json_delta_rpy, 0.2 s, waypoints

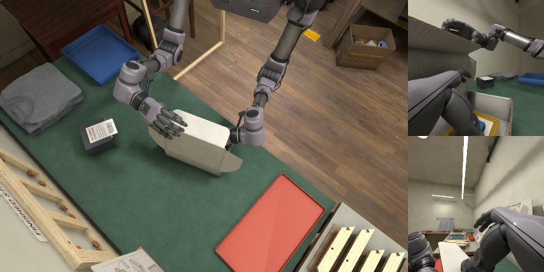R 578 -26 291, -10 86 -50, 58 46 68, 71, tips 16 6 125, 25 92 125, 5 92 125, -15 92 122, -37 89 109. L 498 20 109, -16 -68 -71, -67 61 -44, 96, tips 15 38 106, 29 -132 104, 5 -133 105, -19 -133 101, -44 -123 84. Base. Camera 935 187 1047, -41 -14 -90, -39 92 3

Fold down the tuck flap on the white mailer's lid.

{"right": {"position": {"x": -5.1, "y": 0.6, "z": -11.9}, "rotation": {"roll": 0.2, "pitch": -4.2, "yaw": 1.8}, "grip": 0.87, "thumb": {"thumb_x": -3.7, "thumb_y": -12.1, "thumb_z": -1.8}, "index": {"index_x": -0.4, "index_y": 0.1, "index_z": 0.0}, "middle": {"middle_x": 0.0, "middle_y": -0.4, "middle_z": 0.0}, "ring": {"ring_x": -0.3, "ring_y": -0.2, "ring_z": 0.0}, "little": {"little_x": -0.4, "little_y": -0.1, "little_z": 0.0}}, "left": {"position": {"x": -1.0, "y": -0.6, "z": -3.4}, "rotation": {"roll": -1.0, "pitch": -0.8, "yaw": 0.2}, "thumb": {"thumb_x": -2.2, "thumb_y": 5.2, "thumb_z": -4.1}, "index": {"index_x": -0.1, "index_y": -0.3, "index_z": -0.2}, "middle": {"middle_x": 0.0, "middle_y": 0.0, "middle_z": -0.2}, "ring": {"ring_x": -0.1, "ring_y": 0.1, "ring_z": -0.5}, "little": {"little_x": -1.4, "little_y": -6.3, "little_z": -8.5}}, "base": {"forward": -0.1, "left": -0.1, "turn_left": 0.0}}
